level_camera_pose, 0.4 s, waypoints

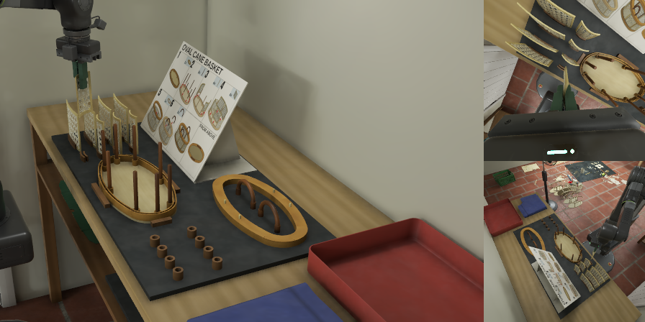R -408 586 1642, 1 100 0, 90 -1 -44, 3. Base. Camera 824, 2 44 90, 100 -4 0
R398646660501600500590499456003 B500500500

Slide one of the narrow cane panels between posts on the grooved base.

R414642659500600500536500407000
